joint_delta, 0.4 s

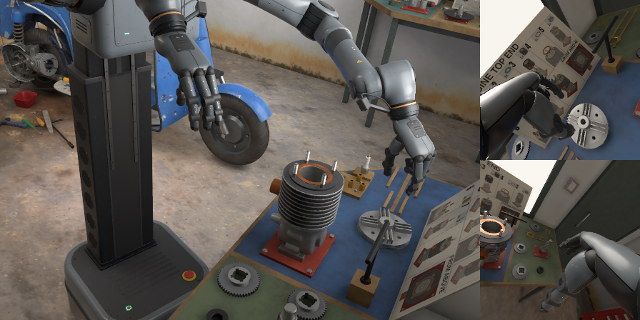R joints 93 83 -76 132 -115 77 -97, 476 -134 344, 13 -1 -99, 98 -13 13, 96, tips 17 -13 122, 29 106 123, 6 107 125, -18 107 121. L joints 43 55 -47 86 50 -54 32, 697 275 159, -1 -1 -100, -99 13 1, 37, tips 17 -9 124, 27 -80 125, 6 -44 75, -13 -40 67. Torso joints 707. Base. Camera 1098 -606 755, -60 58 -55, 65 76 9

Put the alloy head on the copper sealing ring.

R500500500500501500500500t500500500i500500500m500500500r500500500 L473441466444350504679495t499496500i500502500m500500500r500500499 B500500500
